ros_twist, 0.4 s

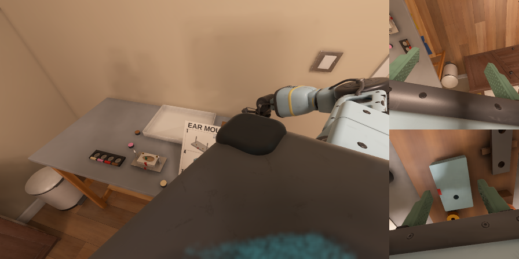R 231 -697 849, 0 0 -100, 43 -90 0, 76. L 459 175 1281, 0 0 -100, 0 100 0, 110. Base. Head -47 44. Camera 90 -61 1431, 49 -53 -69, -74 -68 0

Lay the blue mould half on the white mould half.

right_twist: {linear: {x: -0.001, y: 0.001, z: -0.048}, angular: {x: 0.00, y: 0.00, z: 0.00}}
right_gripper: {position: 0.076}
left_twist: {linear: {x: 0.000, y: 0.000, z: 0.000}, angular: {x: 0.00, y: 0.00, z: 0.00}}
left_gripper: {position: 0.110}
cmd_vel: {linear: {x: 0.000, y: 0.000}, angular: {z: 0.000}}
head: {pan: 0.00, tilt: 0.00}
